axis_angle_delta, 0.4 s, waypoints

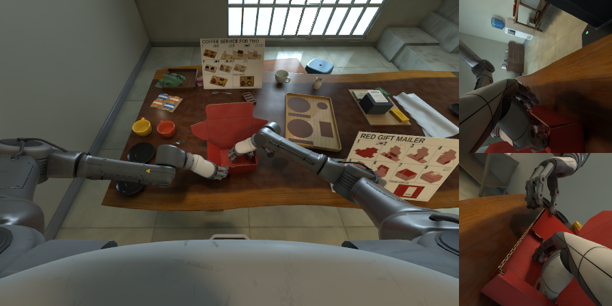R 554 -59 19, 6 2 -100, -10 99 1, 59, tips 12 12 134, 24 87 136, 6 88 135, -12 89 132. L 467 62 94, 55 -35 -75, 56 83 2, 65, tips 12 -10 134, 25 -91 135, 7 -91 135, -11 -92 131. Base. Head 0 57. Camera 120 0 757, 54 0 -84, 0 -100 0

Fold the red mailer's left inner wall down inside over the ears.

right position: 0.0 -0.1 -0.9; rotation: -0.95 -0.22 -0.24 1.2; gripper: 6.7; thumb: 0.0 -0.1 0.0; index: 0.1 1.4 -0.1; middle: 0.0 0.0 0.0; ring: 0.0 0.0 0.0
left position: 0.1 0.1 -0.8; rotation: -0.45 0.89 0.06 1.3; gripper: 6.2; thumb: 0.1 -0.3 -0.1; index: 0.0 0.0 0.0; middle: 0.0 0.0 0.0; ring: 0.0 0.0 0.0
base: 0.0 0.0 0.0
head: 0.1 -0.1
